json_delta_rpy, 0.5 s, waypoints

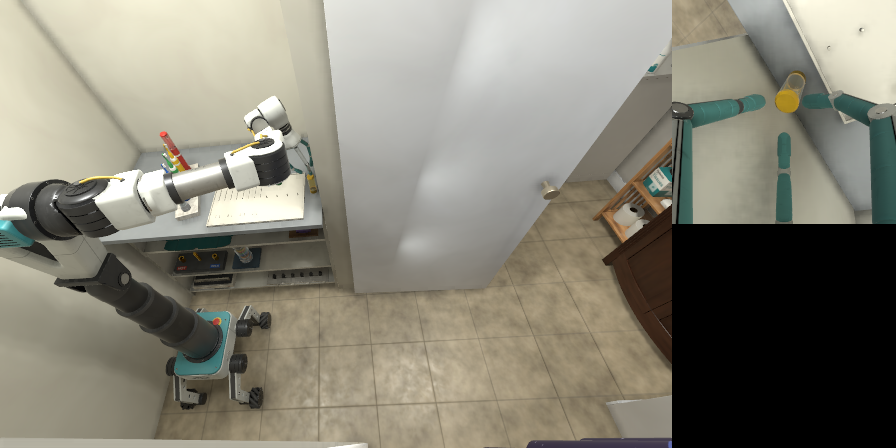R 514 -591 134, -1 -24 -97, 86 49 -13, 45, tips 0 -29 199, 25 14 199, -25 15 199. Base. Camera -408 -776 998, 59 6 -81, -2 -100 -9

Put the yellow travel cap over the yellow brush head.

{"arm": {"position": {"x": 1.4, "y": -4.5, "z": -48.1}, "rotation": {"roll": -0.3, "pitch": -0.5, "yaw": -0.4}, "thumb": {"thumb_x": 0.0, "thumb_y": -0.1, "thumb_z": 0.0}, "index": {"index_x": 0.1, "index_y": 0.0, "index_z": -0.1}, "middle": {"middle_x": -0.1, "middle_y": 0.0, "middle_z": 0.0}}}
